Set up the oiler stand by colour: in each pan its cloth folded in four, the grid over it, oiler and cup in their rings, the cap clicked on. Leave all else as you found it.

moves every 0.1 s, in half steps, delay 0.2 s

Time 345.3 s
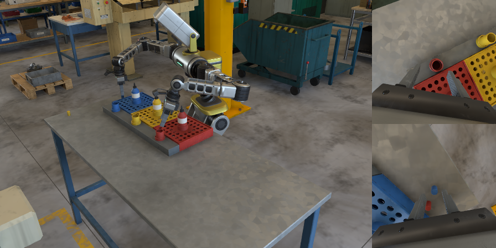C529 R385724765500600500474500596040e420659827 L466696611462592498495500600067e558660613

R500520500 L540474443500490490500
R500518500 L538476447500490490500
R500518500 L534480456501492492500
R500514500 L527482463501492492503
R500510500 L520486473
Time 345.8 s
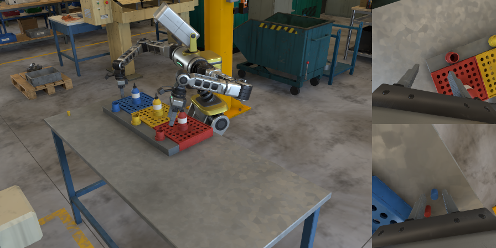C529 R385729765500600500474500596040e420660827 L477688596471596496486500599072e560660614

R500508500 L513492482499496496500
L508496489
hold
hold
hold
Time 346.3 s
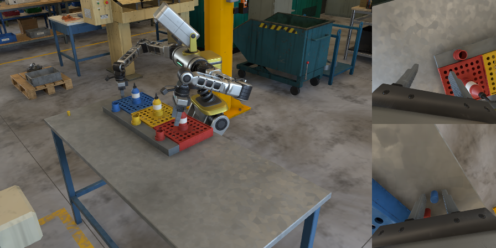C529 R385732765500600500474500596040e419661827 L481685590474597495482500598075e559660614

R500500500500500500484
hold
hold
hold
R500500500500500500486
hold
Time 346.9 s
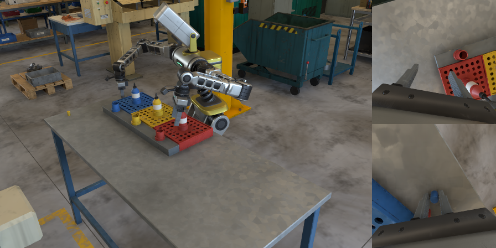C529 R385732765500600500474500596024e419661827 L481685590475597495482500598075e559660614

hold
hold
hold
hold
R500484500
R502464500
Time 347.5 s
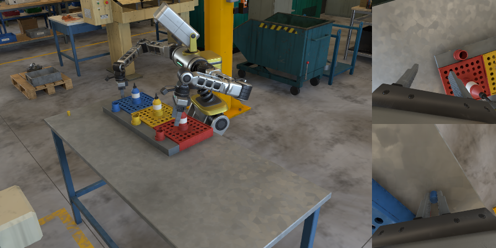C529 R385732765500600500474500596017e419661827 L481685590475597495482500598075e559660614

R504444497500498500500
R503430495
R501420496500496500500e502472500
R503416495500494500500e502466498
R505414495500492500500e502472498
